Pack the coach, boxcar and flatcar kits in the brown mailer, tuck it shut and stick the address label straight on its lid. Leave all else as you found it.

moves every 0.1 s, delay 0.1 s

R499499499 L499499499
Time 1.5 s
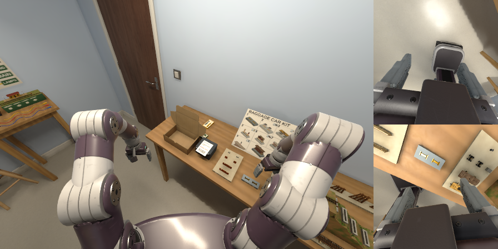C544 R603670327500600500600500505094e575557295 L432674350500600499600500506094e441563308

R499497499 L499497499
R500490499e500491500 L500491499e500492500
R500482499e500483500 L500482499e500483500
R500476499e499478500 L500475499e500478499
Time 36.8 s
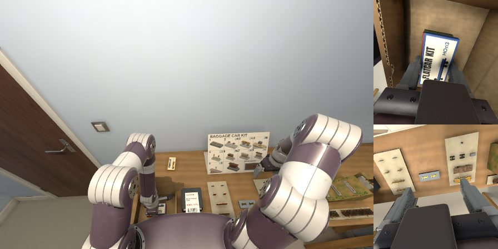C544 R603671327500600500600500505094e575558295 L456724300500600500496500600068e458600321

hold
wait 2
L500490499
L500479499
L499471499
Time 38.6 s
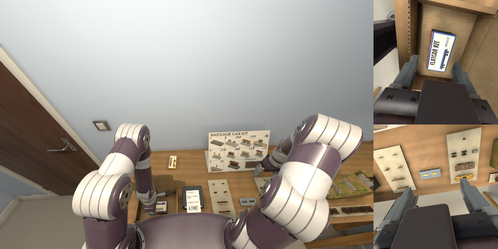C545 R602671325500600499600500505094e572558290 L455708298500600500496500600068e454582310

B454530499
B448533499
B446534499
B445535499
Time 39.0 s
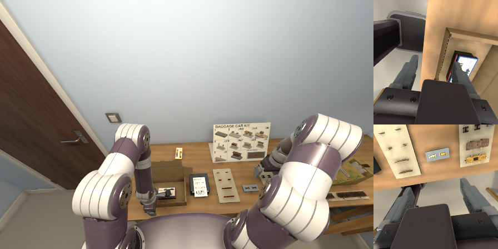C544 R603671326500600500600500505094e573558291 L455708299500600500496500600068e455582311

B447534499
B449533499
B454530499
B461525499
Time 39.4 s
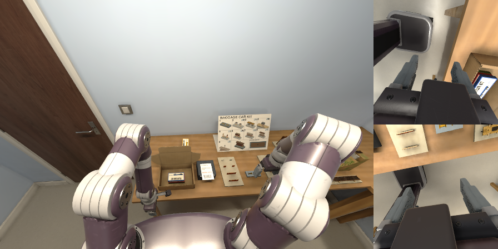C544 R603671327500600500600500505094e575558296 L456708300500600501496499600068e457582315

B469520499
B478514500
B488507500
hold
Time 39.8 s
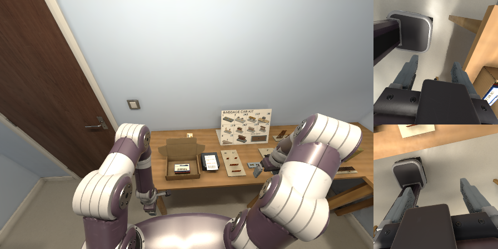C544 R603670328500600500600500505094e576558297 L456707301500600501496499600068e458582316

hold
hold
hold
hold
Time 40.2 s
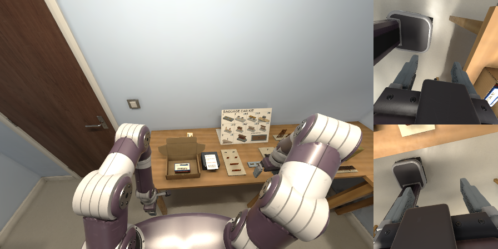C544 R603671327500600500600500505094e575558295 L455708299500600500496500600068e457582314

hold
hold
hold
hold
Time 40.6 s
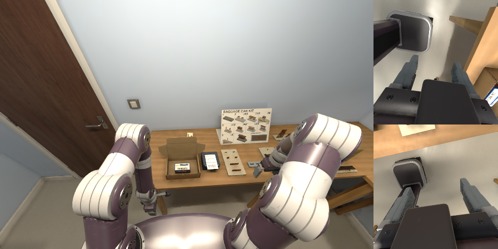C544 R603671327500600500600500505094e575558296 L456708300500600501496499600068e458582315

hold
hold
hold
hold
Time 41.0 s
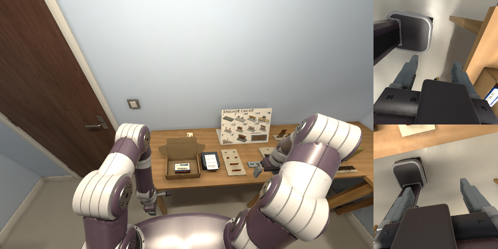C544 R603671327500600500600500505094e575558295 L456708300500600500496500600068e457582315

hold
hold
hold
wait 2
R497500501504499497460 L498497503502504501484
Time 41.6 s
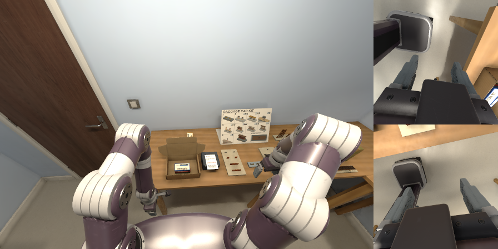C544 R603671327500600500600500505094e575558295 L456708300500600500496500600068e457582315

R495500504508497494460 L497495508503509501500
R494500507511495492472 L496494512505513502500
R492500509513495490500 L496493514506515502500
R493500508512496491500 L496494512505514502500
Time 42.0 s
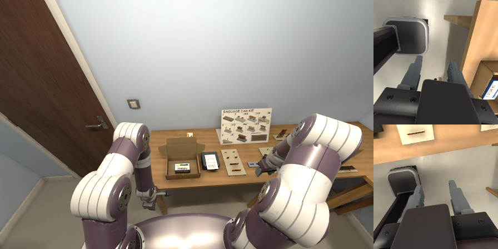C544 R601672330509599512599490509052e572557293 L455706304498600506511494599052e457580314

R496499504508497493500 L497495510504511502500
R496499504507497494500 L498495508503509502500
R495500506509496494500 L498495509504510502500
R493500507512496492500 L497494512505513502500
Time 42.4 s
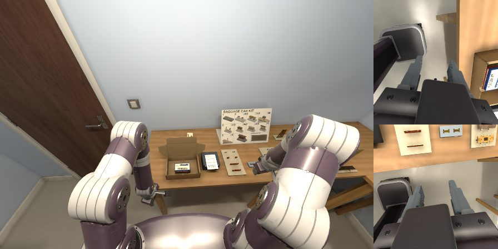C544 R599672333519595526597477512052e569556292 L454703309497599512527489596052e457578313

R491499509514495490500 L496492515506515502500
R490499510514494490500 L496492515506516502500
R491499509514494490500 L496492516506517503500
R490499510515494490500 L496492517507517503500
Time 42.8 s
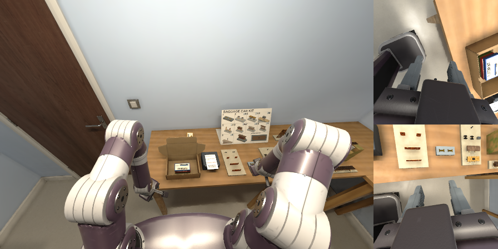C544 R596672337529584545591461514052e566558291 L452701316498598521549483585052e455575312

R486501512513492492500 L497492516507516503500
R478504516509488498500 L497493516507516502500
R471506520505485504500 L497494517507517502500
R469507520502484508500 L496494517508517502500
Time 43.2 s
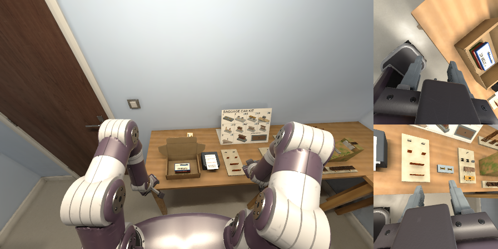C544 R589673344527573562585452519052e565563294 L451698324501595531570477568052e451574311

R469508519499484510500 L497495517508516502500
R469507518498484511500 L497495517508516502500
R469507518498483511500 L497495517508516502500
R469507517498483511500 L498495516508516502500
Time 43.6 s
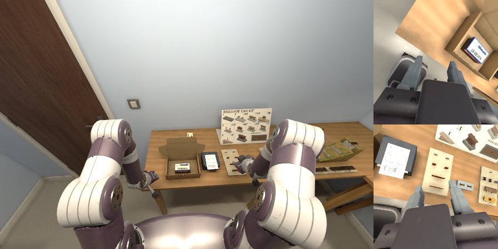C544 R576677353502576565585464539052e566565299 L450696331508591541585473545052e446574310

R469507517498484510500 L498495517508516502500
R469507517499484510500 L497495516507516501500
R469507517499483511500 L497494516508516501500
R470506517498484511500 L497494516508516502500
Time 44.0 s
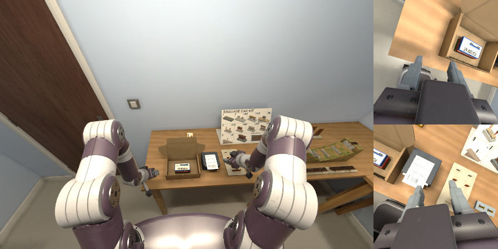C544 R562680361475575561577478560052e568569307 L449694339517586548594471519052e440575311

R470506516498484510500 L498495516508516502500
R470506516498484510500 L498495515508517502500
R471506516498484510500 L498495516508517501500
R471506516498484510500 L498495516507516501500
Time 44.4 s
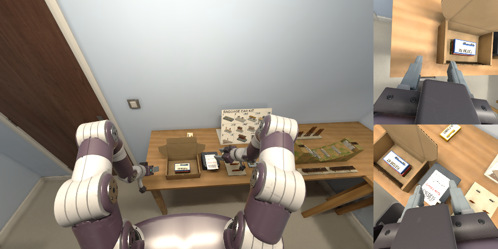C544 R549683369450571549563491577052e568576317 L448692346527581553596473492052e435576311

R473505515499485509500 L498495516508516502500
R479504511499488507500 L498495515508516502500
R486503507499492505500 L498494515508516501500
R493501503500496503500 L498494514508516501500
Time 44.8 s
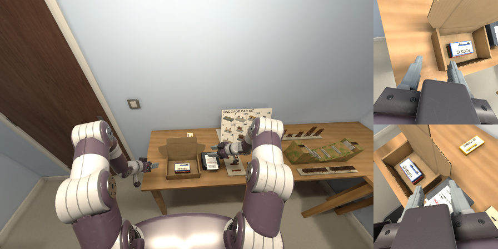C544 R538685374433565536547500588052e567584324 L448690353538575553591478466052e430578311

L498495514508516502500
L498495514508516502500
L498494515508516502500
L498494515508517502500
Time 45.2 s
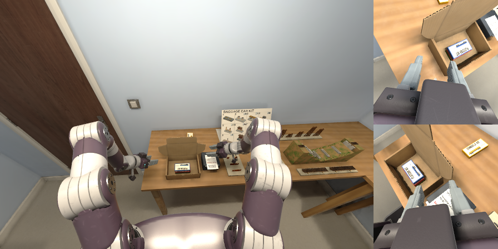C544 R537686375431564534545500589052e567587326 L447688361550570551580486442052e426580313

L499495514507517501500
L499495514507516501500
L498496513507514502500
L498496510506512501500
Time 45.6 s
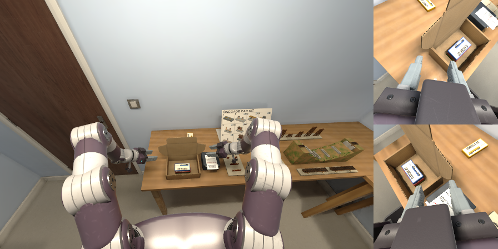C544 R537686375431564534545500589052e567587326 L446686368561566544561496421052e422585316

L499497506505508501500
L499498502
L500499499501501500500
hold
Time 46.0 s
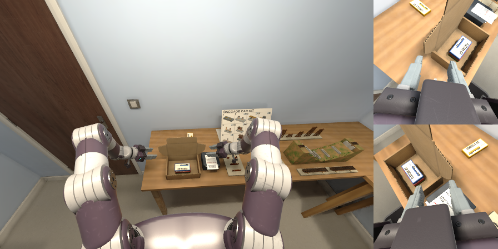C544 R537686375431564534545500589052e567587326 L446686370564565542555500416052e421586317

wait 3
R500498499 L501499499
hold
hold
R501500503500496500500 L499500502500504500500
